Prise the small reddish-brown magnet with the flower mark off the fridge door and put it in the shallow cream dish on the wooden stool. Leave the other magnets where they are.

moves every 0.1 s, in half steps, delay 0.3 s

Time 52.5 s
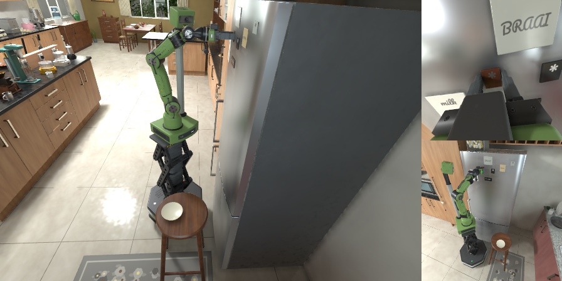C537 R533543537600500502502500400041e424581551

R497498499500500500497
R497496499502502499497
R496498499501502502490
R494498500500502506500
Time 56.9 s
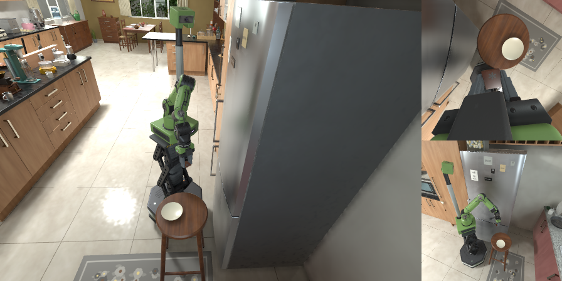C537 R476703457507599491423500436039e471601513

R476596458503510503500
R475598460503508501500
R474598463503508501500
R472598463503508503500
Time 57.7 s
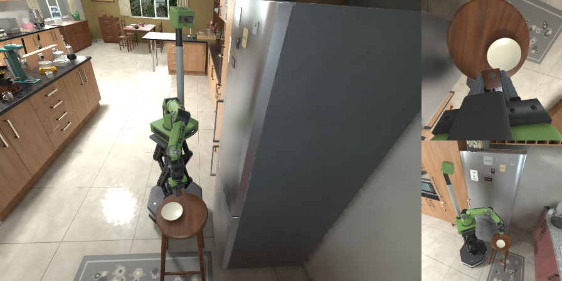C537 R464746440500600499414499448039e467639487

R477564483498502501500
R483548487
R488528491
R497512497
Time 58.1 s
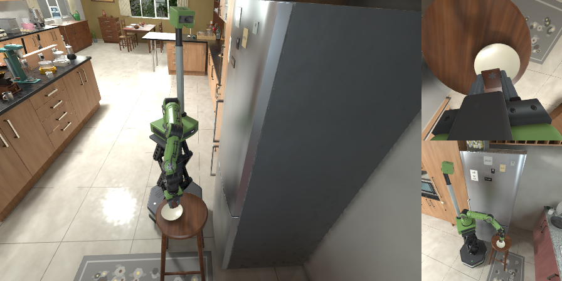C537 R458765435500600500413500451039e458661482

R500500500
hold
hold
hold
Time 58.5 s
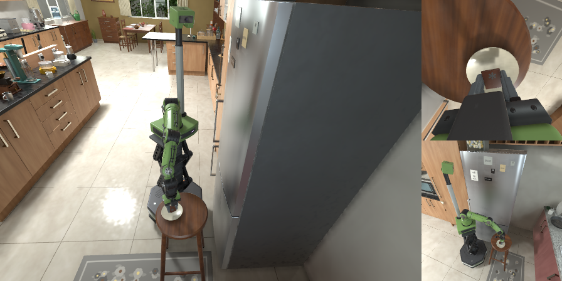C537 R456771433500600499413499451039e454670482

hold
R501496504
hold
hold
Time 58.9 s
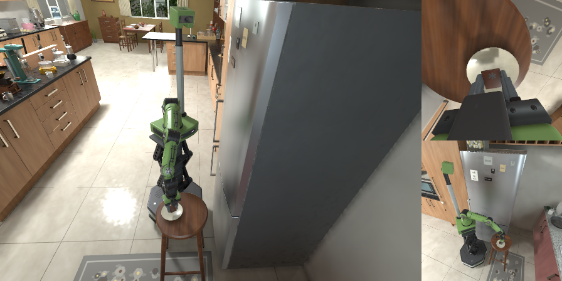C537 R456771433500600499413499451039e454670482

hold
R499510503
R499526503
R499530503
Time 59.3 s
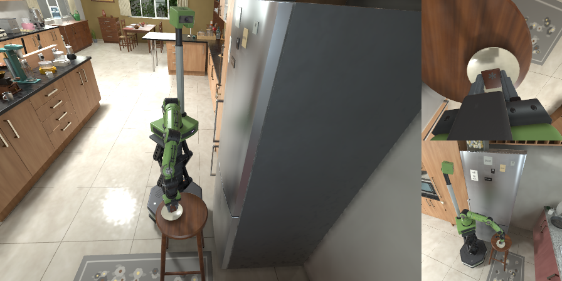C537 R456771433500600499413499451039e454670482

R498524501
R500516500
R501510502
R501504502
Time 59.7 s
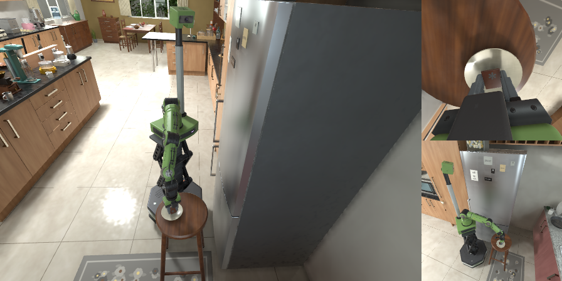C537 R456776433500600499413499451039e453675483

R499502503500500500510
hold
hold
hold
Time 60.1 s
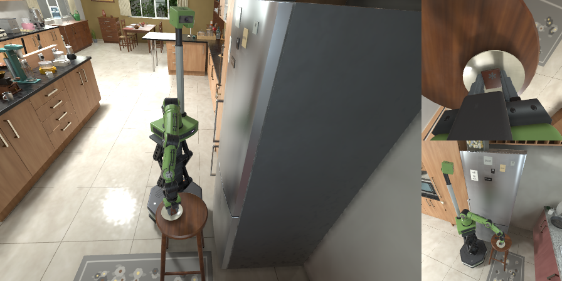C537 R457778433500600499413499451039e452679483

hold
hold
hold
R499498503
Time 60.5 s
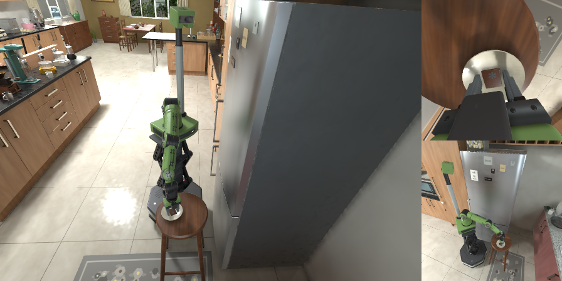C537 R456779433500600499413499451049e451679483

hold
hold
hold
R501484502
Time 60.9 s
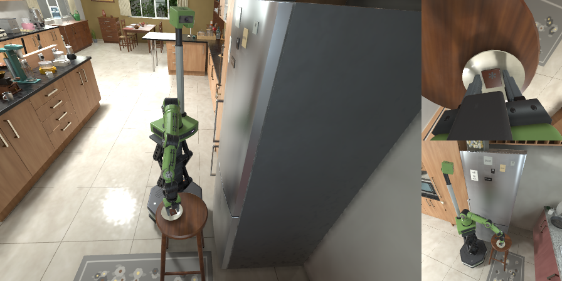C537 R456779433500600499413499451049e451679483

R501466502500500500517
R500442506
R500424511
R498410518
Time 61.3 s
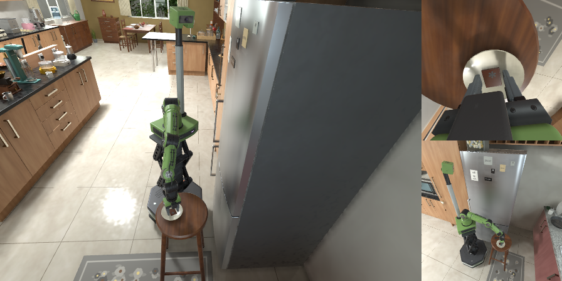C537 R456777433500600499413499451049e452678483

R498408524e532404506
R497422522500500500500
R498442518
R498468511
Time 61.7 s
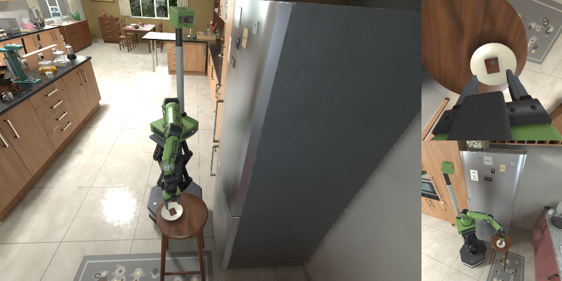C537 R456761435500600499413499451066e457660482

hold
hold
R499498503
hold
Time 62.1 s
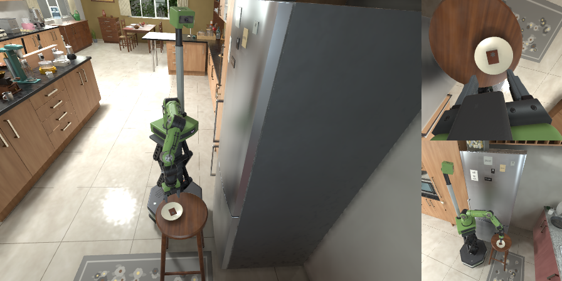C537 R456751438500600498413499451066e461648483

hold
hold
hold
hold
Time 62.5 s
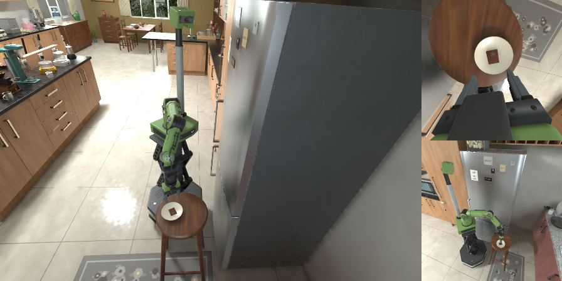C537 R456751438500600499413499451066e461648483

hold
hold
hold
hold
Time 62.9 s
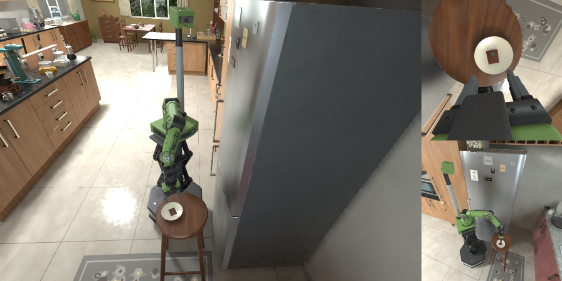C537 R456751438500600499413499451066e461648483

hold
hold
hold
hold
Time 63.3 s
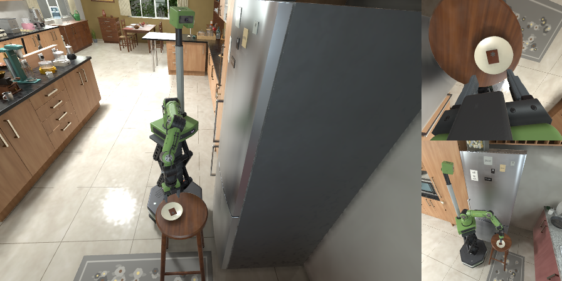C537 R456751438500600499413499451066e461648483

hold
hold
hold
hold
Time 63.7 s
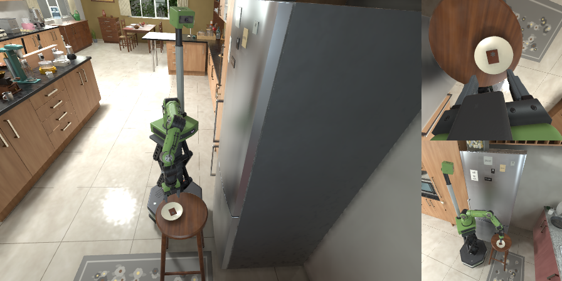C537 R456751438500600499413499451066e461648483

done
